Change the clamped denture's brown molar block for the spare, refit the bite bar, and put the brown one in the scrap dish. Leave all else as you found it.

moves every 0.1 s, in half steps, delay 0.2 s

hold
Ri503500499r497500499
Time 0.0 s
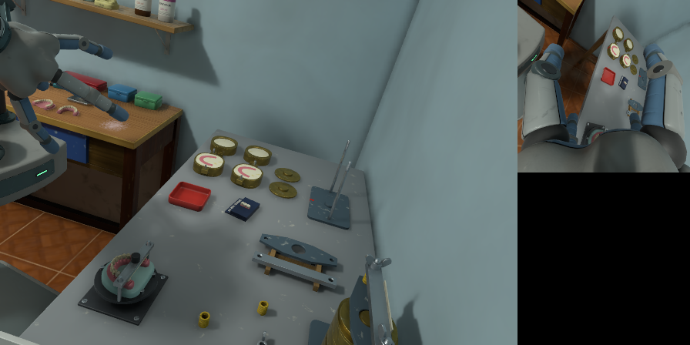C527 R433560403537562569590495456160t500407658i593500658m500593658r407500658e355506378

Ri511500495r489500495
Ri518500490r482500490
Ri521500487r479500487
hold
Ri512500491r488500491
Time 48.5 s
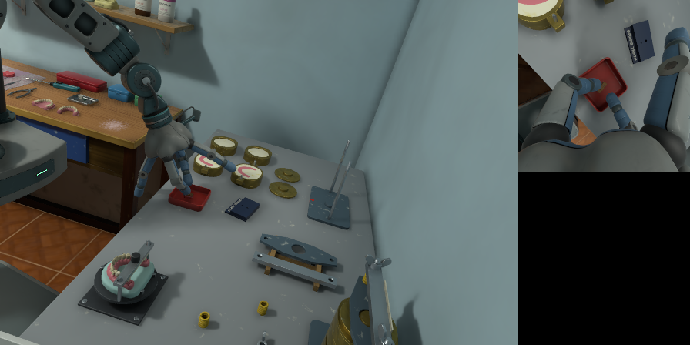C527 R480613441547588503505500400021t500480658i619500642m500520658r381500642e404513406

R433424516500500497500i502500498
R432430514r499500499
R434438514499500499500i501500499e465484462
R451454512499500499500e486488467
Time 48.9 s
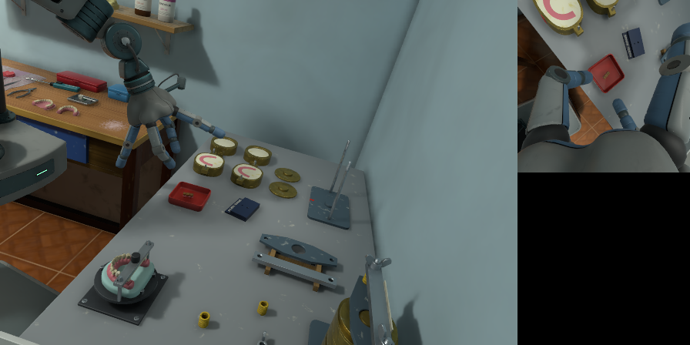C527 R468596443549587503505501400058t500461658i623500639m500538657r376500639e392507399

R471472507e500494476
R487488504
hold
hold
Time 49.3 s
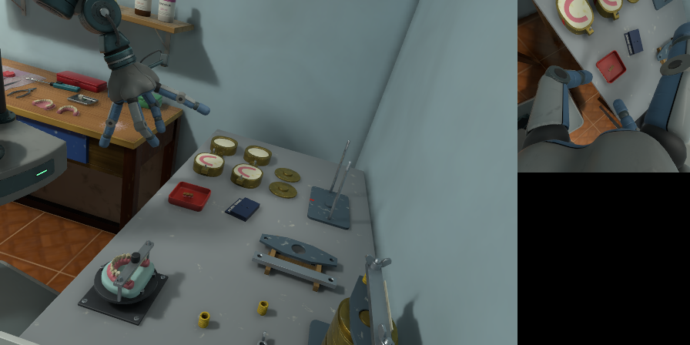C527 R459588445550587503506500400059t500461658i624500638m500539657r376500638e387505391

R500500500
hold
hold
hold
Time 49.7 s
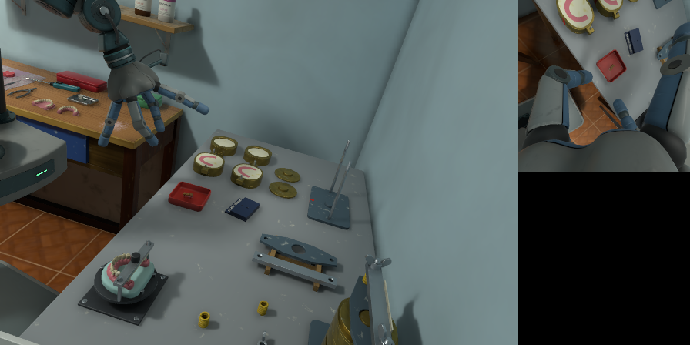C527 R458588445549587503505500400059t500461658i624500638m500539657r376500638e388505391

hold
hold
hold
hold
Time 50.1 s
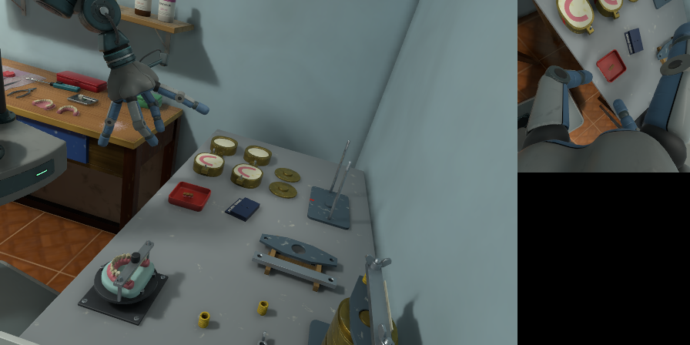C527 R458588445549587503505500400059t500461658i624500638m500539657r376500638e388505391

done
